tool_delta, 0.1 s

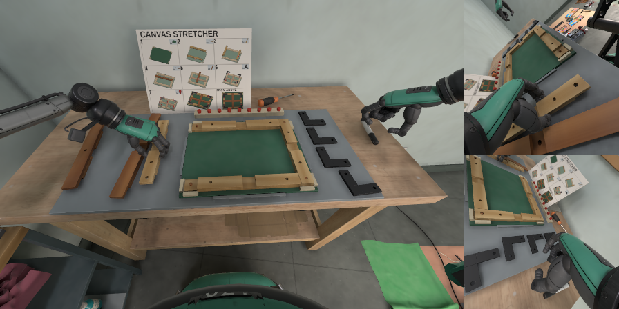R 408 330 372, 0 100 -1, -74 1 67, 23, tips 16 20 106, 17 73 108, 6 43 74, -10 41 66, -21 39 60. L -246 429 360, 1 100 0, -100 1 -7, 30, tips 16 -24 124, 24 -69 125, 7 -69 125, -10 -40 62, -21 -39 56. Base. Head -3 46. Camera 463, 0 77 64, 100 0 0

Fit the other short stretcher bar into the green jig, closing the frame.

R500500500500500500501t500500500i500500500m500500499r500500500l500500500 L501497471500500500485t502472491i498515496m499515495r500500497l501500499 B500500500 E500500
